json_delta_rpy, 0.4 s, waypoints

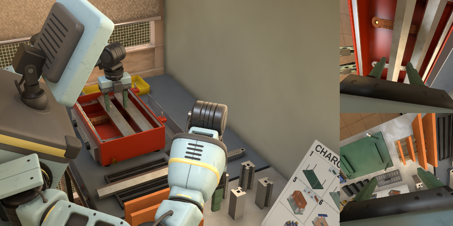R 477 -318 242, 0 0 -100, 0 100 0, 110. L 425 312 143, 0 -1 -100, 100 3 0, 56. Base. Camera 107 -1007 943, 32 79 -53, 93 -37 0

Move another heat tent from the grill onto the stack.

{"right": {"position": {"x": 0.1, "y": -0.4, "z": -0.5}}, "left": {"position": {"x": -0.4, "y": 12.5, "z": 0.5}, "rotation": {"roll": 0.5, "pitch": 0.0, "yaw": 3.5}}, "base": {"forward": 0.6, "left": -0.5, "turn_left": 0.0}}
